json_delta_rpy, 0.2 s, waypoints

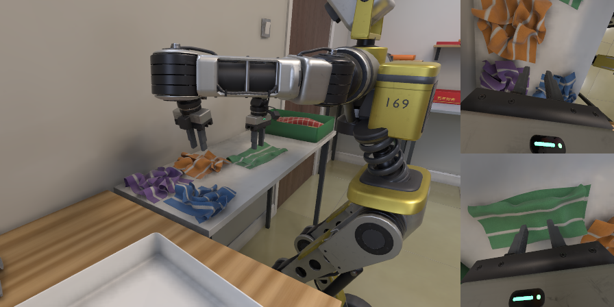R 399 -97 54, -1 0 -100, 1 100 0, 39. L 433 200 124, 1 -24 -97, -100 -3 0, 31. Base. Camera -150 805 413, 57 -75 -35, -79 -61 1

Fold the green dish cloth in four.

{"right": {"position": {"x": -1.0, "y": -23.3, "z": -15.6}, "rotation": {"roll": -0.3, "pitch": 0.2, "yaw": 0.0}}, "left": {"position": {"x": 0.1, "y": 0.1, "z": -0.1}}}
